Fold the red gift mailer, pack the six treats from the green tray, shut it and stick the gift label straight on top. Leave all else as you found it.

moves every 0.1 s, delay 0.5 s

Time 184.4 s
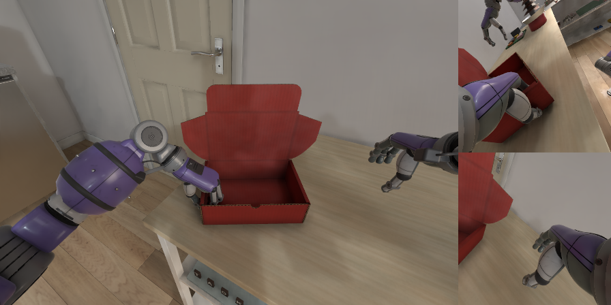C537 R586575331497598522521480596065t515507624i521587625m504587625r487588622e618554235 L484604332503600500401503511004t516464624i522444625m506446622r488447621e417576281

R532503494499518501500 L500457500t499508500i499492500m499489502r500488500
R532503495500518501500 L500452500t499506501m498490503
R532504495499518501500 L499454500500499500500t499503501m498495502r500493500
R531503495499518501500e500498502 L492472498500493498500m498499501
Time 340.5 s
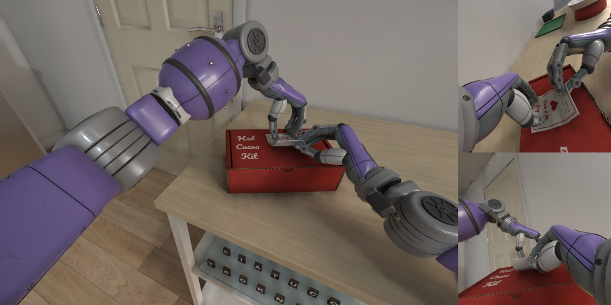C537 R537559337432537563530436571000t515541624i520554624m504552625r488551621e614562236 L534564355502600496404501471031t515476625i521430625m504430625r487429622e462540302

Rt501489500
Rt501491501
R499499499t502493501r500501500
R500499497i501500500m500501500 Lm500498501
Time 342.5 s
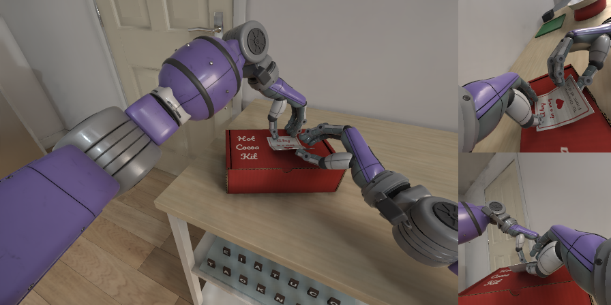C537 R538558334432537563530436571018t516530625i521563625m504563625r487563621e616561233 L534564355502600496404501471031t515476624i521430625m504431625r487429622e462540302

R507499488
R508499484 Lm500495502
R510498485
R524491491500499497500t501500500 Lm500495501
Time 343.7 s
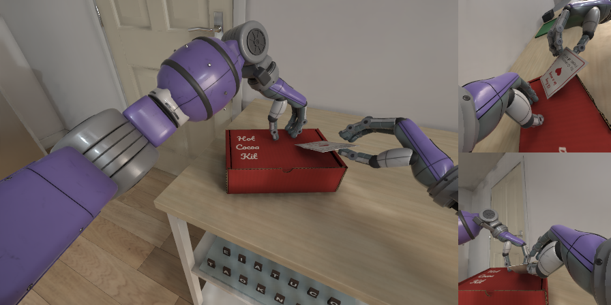C537 R558552328434545560518432571017t515531624i521563625m504563625r487563621e623548219 L534564353502600496404501471032t515476624i521430625m504428625r487429622e461540302

R528494519502494483500 L500505479
R518496513501496489500 L500505477m501502501
R506499505t501500500 L500505477m501501500
R501500500 L499505484m501501500
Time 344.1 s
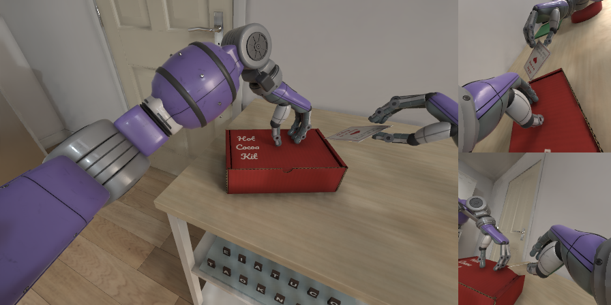C537 R575548336442559556493428569017t515531624i521563625m504563625r487563621e623545221 L534564347503600496404501471033t515476625i521430625m503427626r487429622e457544302

hold
hold
hold
Rt500501500
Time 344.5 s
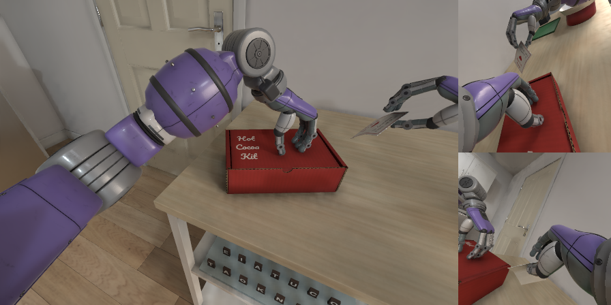C537 R585546343450568554474429566018t515530624i521563625m504563625r487563621e621546230 L534564338503600497404502471032t515476625i521430625m504429626r487429622e453548301

Ri500499500m500499500r500498500 L500503499
R500496501t499500500i500496500m500496500r500495500 L500500500m500500501
R499493500501500500500 L498495501500500500500m500499501
R494493498503501505500i500496500m500496500r500495500 L487482506
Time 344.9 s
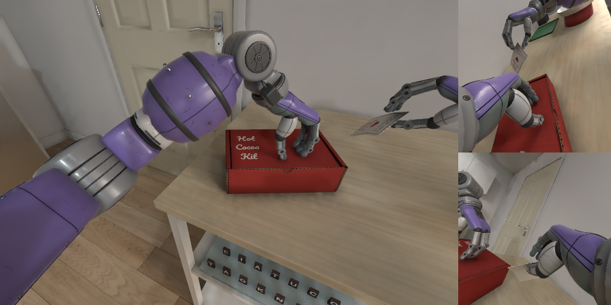C537 R585546342451568554474429566018t516530624i521563625m504563625r487563621e621546230 L534564336503600496404501471031t515476625i521430625m504430625r487429622e451549301

R488495497506503511500i500496500m500496500r500495500 L474470513
R483498496506504514500i500496500m500496500r500495500 L466471522499500501500
R481499496506505515500i500495500m500496500r500495500 L463480528499501501500m500501499
R478498497506505515500i500495500m500495500r500496500 L461488534
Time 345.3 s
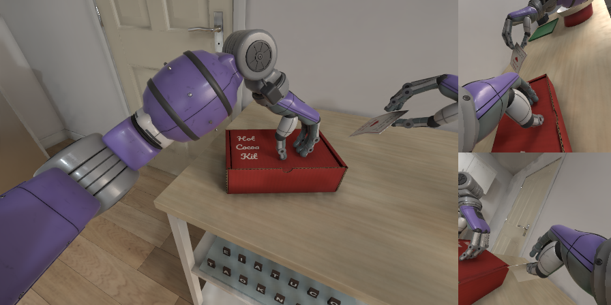C537 R585545343451568554474430566016t515531624i521561625m504562625r487561622e621545230 L534564336502600496404501471031t515476625i521430625m505430625r487429622e452549301

R474498498505505515500i500495500m500495500 L464495534e491485501
R469498499503505515500t501503500i499499500m500501500r500497500 L477499522
R465498500502505514500t501508498i499498498m501501499
R462498502500505512500
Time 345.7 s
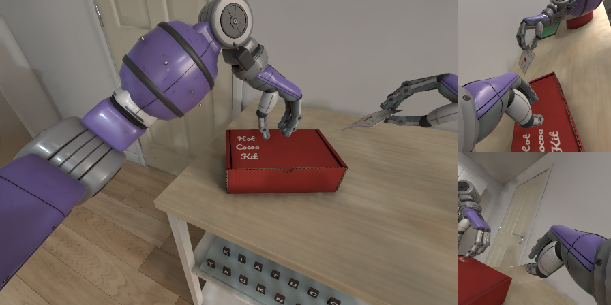C537 R579542341443555561489422561011t515530624i521556625m504556625r487554622e621548227 L523553343502600496404501471032t515476625i521430625m504429626r487429622e448543302

R460498503497504510500t500504499i500500499
R459498505495503507500t500502499
R462499507493503504500t500502499i500499500
R461500508491502502500t500503499
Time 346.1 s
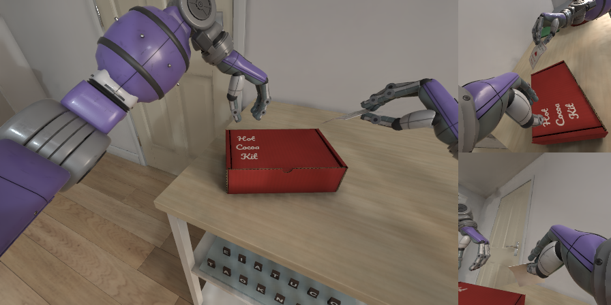C537 R567541341438538569512418556006t515531624i521551625m504553625r487550622e619556226 L510551354502600495404501472031t515476625i521430625m505431625r487429622e444537302

R463500508491501500500t500504499i500498499m500499500
R476500505494500499500t501505499i500497499
R491500501497500499500
Rt501505499i500495499m500498500r500499500 L500500500
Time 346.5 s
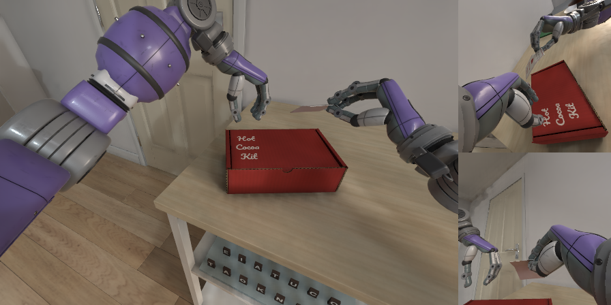C537 R549540343438533571526424559000t515537623i521551624m505553624r487549622e617557234 L510551354502600495404500472031t515476625i521430625m505431625r487429622e444537302

hold
Rr500498500
Rt501506498i499494498m500498499
hold
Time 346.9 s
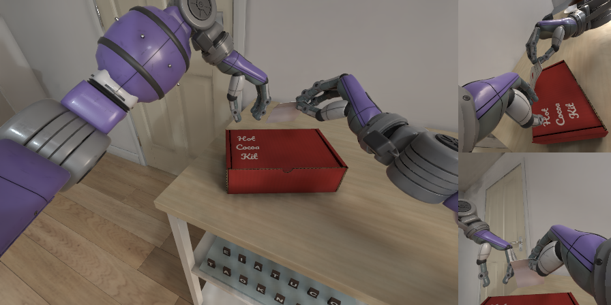C537 R537540345438540568527430566000t516539622i521551624m505553624r487549622e613553246 L510551354502600495404500472031t515476625i521430625m505431625r487429622e444537302

hold
Rt501507498
Rm500499500
hold
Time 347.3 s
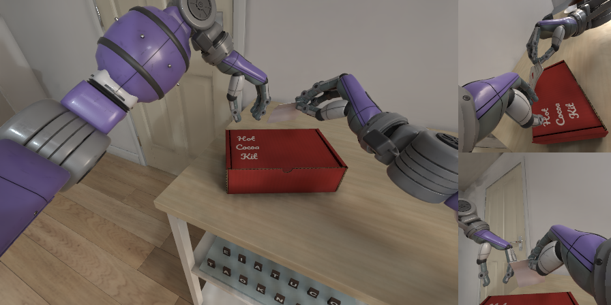C537 R537540345439541568527431567000t516539623i521550625m505551624r487548622e613552246 L510551354502600495404500472031t515476625i521430625m505431625r487429622e444537302

Ri499494498
R500500500499501501500
R500501500497504502500t501507498
R500502501495506503500t501508498i500493497
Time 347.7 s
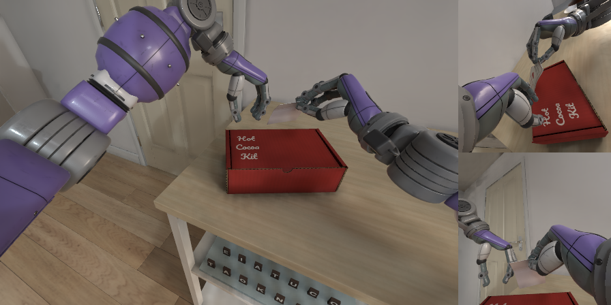C537 R537540345439541568527431567000t515539623i521550625m505551624r487547622e613552246 L510551354502600495404500472031t515476625i521430625m505431625r487429622e444537302

R501503501494506504500
R501505501494506504500
R500507500495505503500m500498500
R500509500496504502500
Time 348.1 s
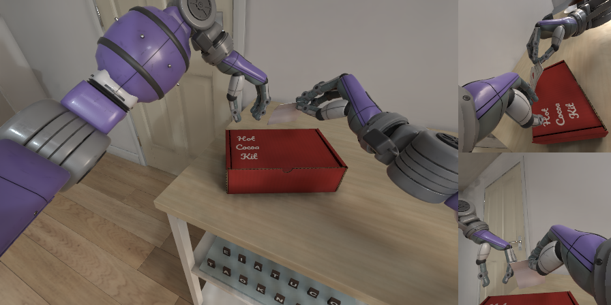C537 R537540345439541568528431567000t515539623i520550625m505551624r487547622e613552246 L510551354502600495404500472031t515476625i521430625m505431625r487429622e444537302

R500508501
R500509497
R500514488t502509497i499492497
R501518483e505505486
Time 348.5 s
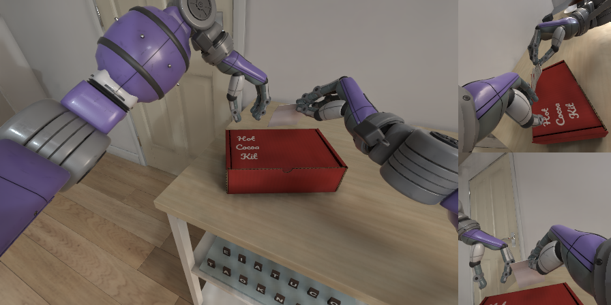C537 R537542346443543570539439569000t515540623i521549625m505551624r487547622e612553248 L510551354502600495404500472031t515476625i521430625m505431625r487429622e444537302

R501518484
R500516489
R500516492
R500516493
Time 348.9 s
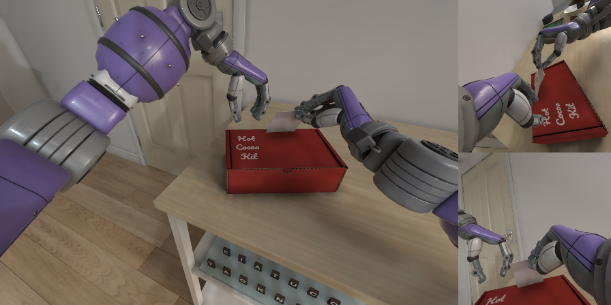C537 R537545345444545570541442570000t515539623i521549625m504550625r487547622e612555248 L510551354502600495404500472031t515476625i521430625m505431625r487429622e444537302

R500515494
R500512496
hold
hold
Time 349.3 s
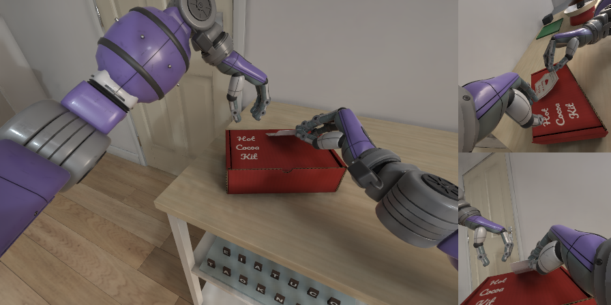C537 R538553339444544570541441570000t515539623i521549625m504550625r487547622e613558243 L510551354502600495404500472031t515476625i521430625m505431625r487429622e444537302

R499499500500501500500
R499498500500502500500
R498498499500504500500
R498499498500505500500
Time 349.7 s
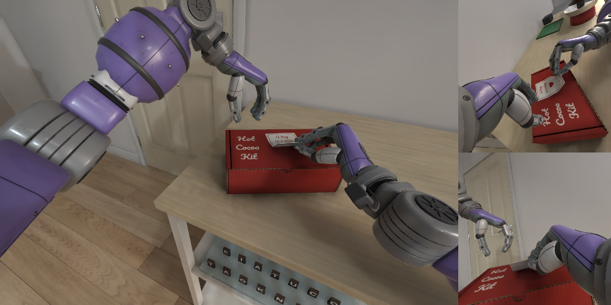C537 R538559336444544570541441570000t516540623i521549625m504550625r487547622e613561240 L510551354502600495404500472031t515476625i521430625m505431625r487429622e444537302

hold
R499500500
hold
hold
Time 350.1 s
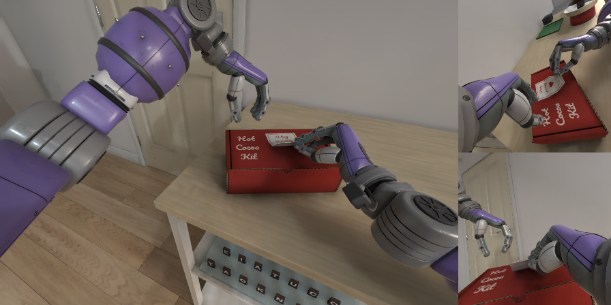C537 R538559336446544571543441569000t515540623i521549625m504550625r487547622e613561240 L510552354502600495404500472031t515476625i521430625m505431625r487429622e444537302

hold
hold
hold
R499500500
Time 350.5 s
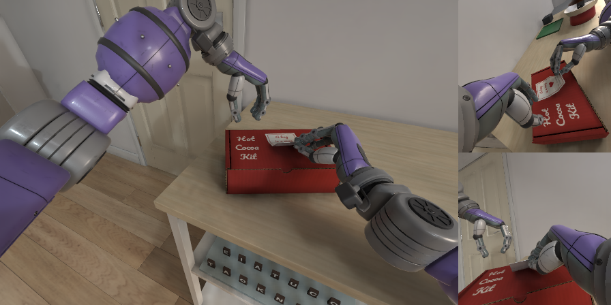C537 R537558336449544573545441567000t515540623i521549625m504550625r487547622e612563242 L510551354502600495404500472031t515476625i521430625m505431625r487429622e444537302

hold
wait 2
L503520500
L506537500
L504535500
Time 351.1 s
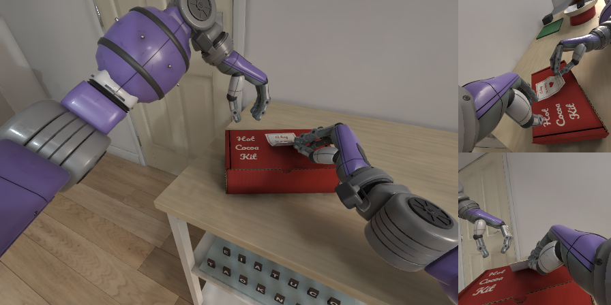C537 R537558336449544573545441567000t515540623i521549625m504550625r487547622e612563242 L510551354502600495404500472031t515476625i521430625m505431625r487429622e444537302

L501519500
L500508499
R499500500e501497502
R498500500500501500500 L500503500m499499501
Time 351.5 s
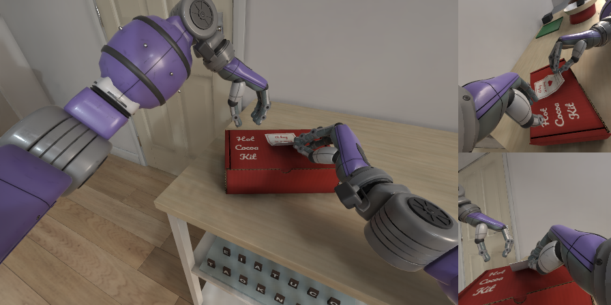C537 R537558336449544573545441567000t515540623i521549625m504550625r487547622e612563242 L511557354502600495404500472031t515476625i521430625m505431625r487429622e444539302

R497500500
R496500500500501500500
R496500500 Lm500498501
Rt504508497i499491496
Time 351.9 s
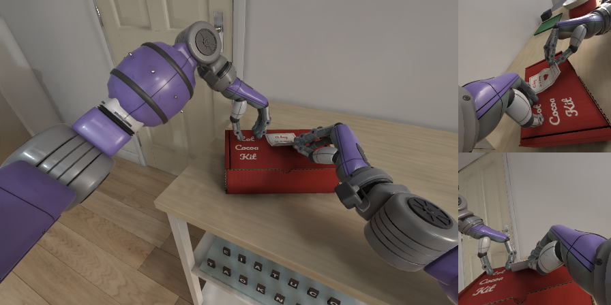C537 R537558336449544573545441567000t515540623i521549625m504550625r487547622e612563242 L512564354502600496404501472031t515476625i521430625m504431625r487429622e443545301

Lm500497502
Lt501499500
Lm500496502
Rt503506498i499493497m500499500
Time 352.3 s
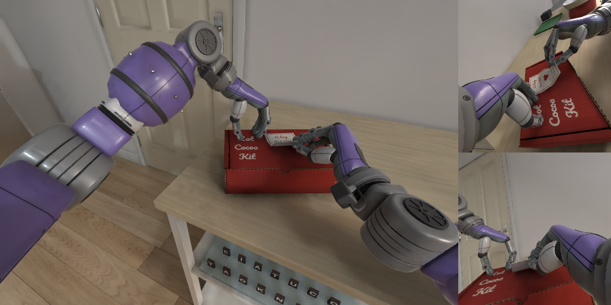C537 R536558336450544574546441566000t515540623i521549625m504550625r487547622e611562243 L512564354502600496404501472031t515477625i521430625m504432625r487429622e443545301

Rt501502499i500498499 L499500500m500495502
Rt500499500i500501500m500501500r500501500 L499497500
R500500500t500499500i500501500m500502500r500502500 L500493500500500500500m500495502
R500500500500501500500t500498500i500502500m500503500r500503500 L503491500m500499500
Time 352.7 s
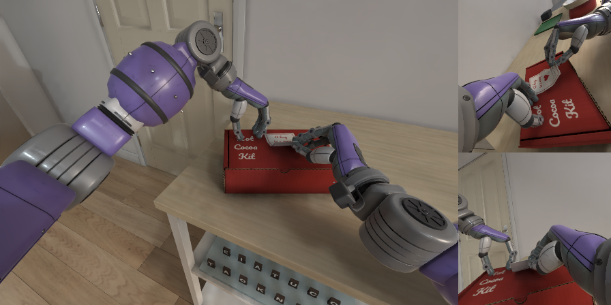C537 R536558336450544574546441566000t515540623i521549625m504550625r487547622e611563243 L512564354502600496404501472030t515476625i521430625m504432625r487429622e443545301

R501500499t500497500i500502500m500503500r500503500 L516493498m500502499
Rt500493500i500507500m500507500r500507500 L529498496
Rt501488501i500511500m500510500r500510500 L536501494500500499500m500502499
Rt501487501r500508499 L536501494
Rt502489501r500508500 L527504497
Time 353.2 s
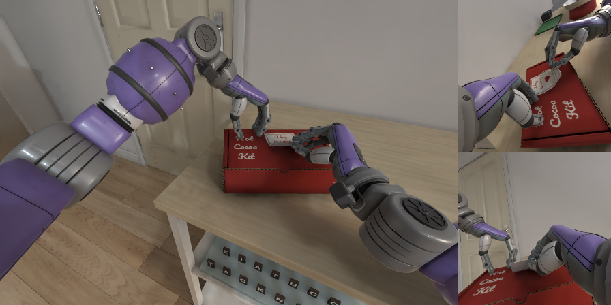C537 R536558336450544574546441566000t515539623i521551625m504552625r487548622e611563243 L512562354502600496404501472033t515476625i521430625m504427627r487429622e443545301

R500500499t501492501 L518507499
L508508500
Rt501497501 L502508500
Rt502499501r500501500 L500506500
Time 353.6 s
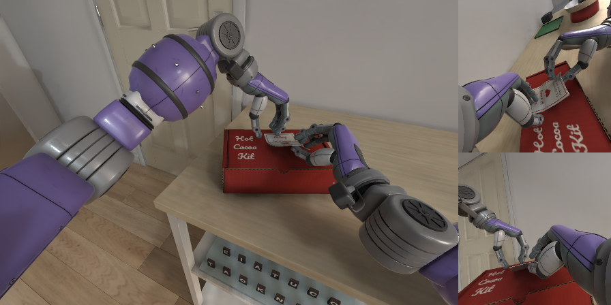C537 R536558336450544575547441566009t514533623i521557625m504558625r487555622e611563243 L523561352503600496404501472031t515476625i521430625m504429626r487429622e451543302

R500500499t501502500
R500500495t501503500 Lt499500500
R501500491t501503500
R502500488t501503500
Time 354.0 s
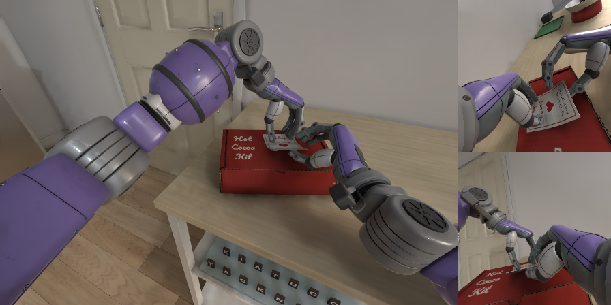C537 R536558335450544575547441566026t515522624i521563625m504563625r487563621e611563243 L531564351503600496404501472031t515476625i521430625m504430625r487429622e457543302

R503500487t500504500
R504500488t499505500 Lt500501500
R504500490t499505500
R502500494
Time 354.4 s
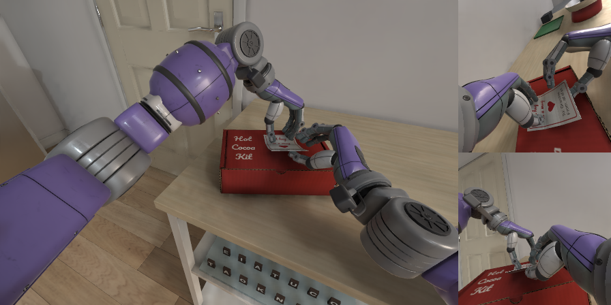C537 R536558334450544575547441566024t515524625i521563625m504563625r487564621e611563243 L531564351503600496404502472031t515476624i521430625m504430625r487429622e457543302

hold
hold
R515486501500497498500t500497500i500503500m500503500r500502500 Lm501499501
R531473503501494496500t500492500i500509500m500508500r500508500e521461475 L499504499
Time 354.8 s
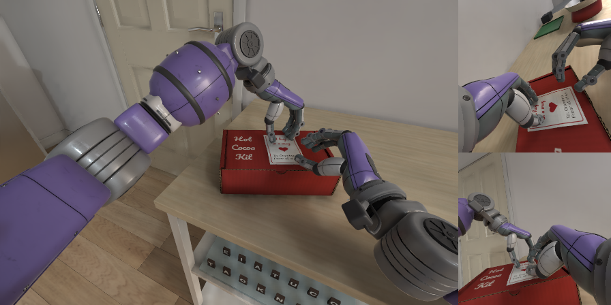C537 R537558328450544575547441566019t515528625i521563625m504563625r487564621e613562239 L531564351503600496404502472031t515476624i521430625m504431625r487429622e457543302

R541470505503492493500t500487500i500514500m500513500r500512500e523454466 L499504491
R543477506504489491500t500483500i500516500m500516500r500513500 L498505482499502500500m500498501e487508500
R544482507504487490500t500485499i500514500m500515500r500514500 L498505477m500498501
R543485507505487490500i500509500r500511500 L498505476499502501500t503502501
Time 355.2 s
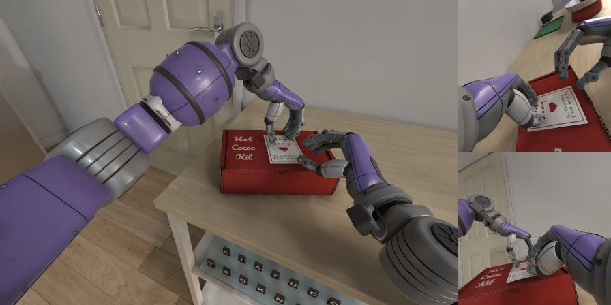C537 R538558327450545574546441566017t515531625i521563625m504563625r487564621e614561237 L531564351503600496404502472031t515476624i521430625m504431625r487429622e457543302

R539490507505487489500t500495500 L499505477t503502501m500499501
R537493508504487489500 L500505477
R536494508504487489500 L500505478
R536495507504486489500 L500505479
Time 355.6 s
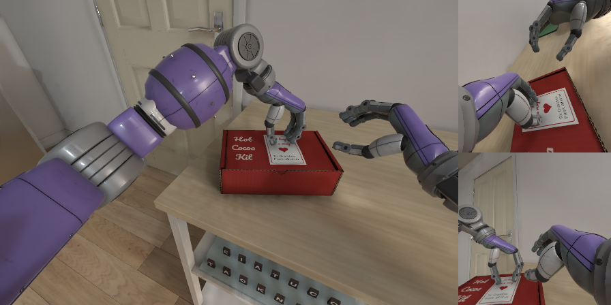C537 R556546330445547569529434569048t515515625i521579625m504579625r487577622e622545225 L531564347503600496404502473030t513475624i521430625m504430625r487429622e454545302

R535496507504486489500 L500505487m500499501
R531497507504488490500 L500505495
R519499505502492494500
hold
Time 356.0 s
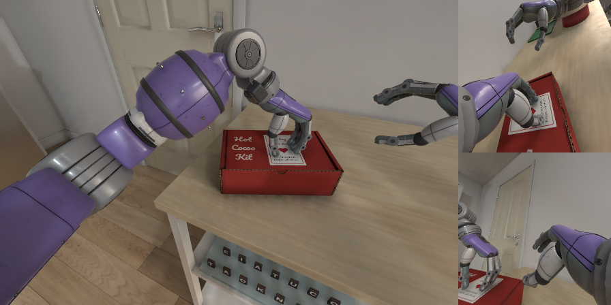C537 R573542333441552561504426567062t515508625i521585625m504586625r487586622e624540217 L531564337503600497403502474031t515477625i521430625m504430625r487429622e450549301

R500500500500500500500 Lt501500500
hold
L499504499t501503499i500497500m500495501r500498500
L499500500t501510499i500491500m500488501r500492500
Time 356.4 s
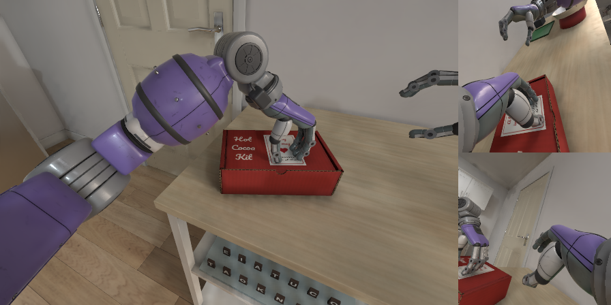C537 R587541335438558553481423561062t515508625i521585625m504586625r487586622e623543223 L531564333503600496403502474031t515477625i521430625m504430625r487429622e448550301

L500495500500500500500t501516499i500486500m500481501r500487500
L500488501t500513500i500488500m500479500r500488500
L498482500t499507500m500492499
L490474498501497500500m500501499
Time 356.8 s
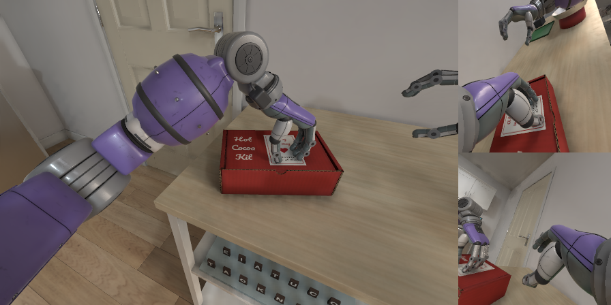C537 R587541335438558552479424561062t515508625i521585625m504586625r487586622e623543224 L531564333503600496403502474032t515477625i521430625m504430625r487429622e448550301

L480468495501494499500m500505500
R500500500 L469471493501492498500
L462479491502490498500
L457486490502488498500e459499493
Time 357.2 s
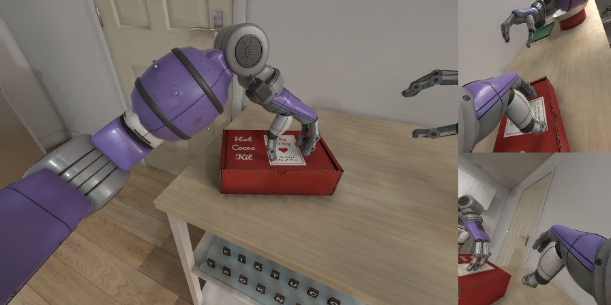C537 R587541335438558552480424561062t515508625i521585625m504586625r487586622e623543224 L531561333503600496403502474063t516491624i521416625m504410626r487416622e448549301

L457490490502488498500
L455492490502488498500
L455494490501488499500
L456495490501488499500
